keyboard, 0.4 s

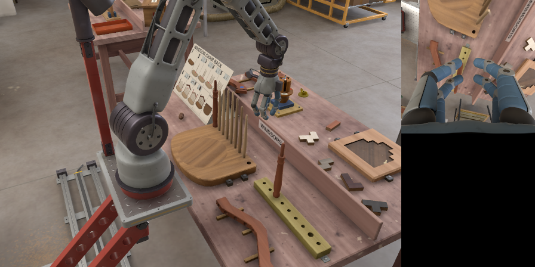R 214 678 1098, 0 100 1, 68 0 73, 20, tips 19 -18 147, 18 18 146, -18 18 146, -18 -18 146. Base. Camera 1012, -1 57 82, 100 2 0

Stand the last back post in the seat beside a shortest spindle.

> d37 f1 s82
